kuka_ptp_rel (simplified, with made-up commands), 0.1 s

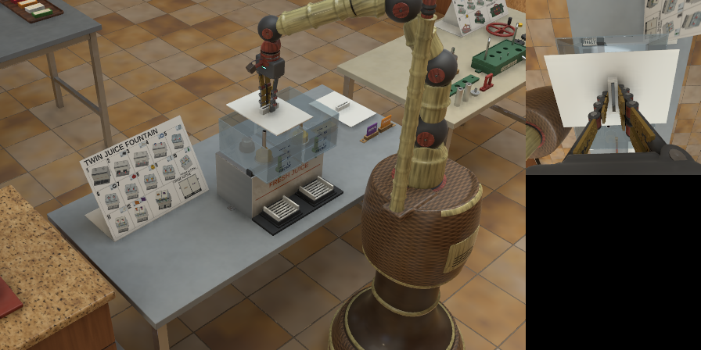R joints -32 0 23 90 0 65 121, 477 286 402, 0 0 -100, 100 2 0, 18. Torso joints 192. Base. Camera -982 1626 1616, 59 -53 -61, -66 -75 1

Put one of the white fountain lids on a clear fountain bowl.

PTP_REL {A1 -0.01, A2 0.09, A3 0.29, A4 0.24, A5 0.00, A6 -0.60, A7 0.01}
GRIP(9.9)
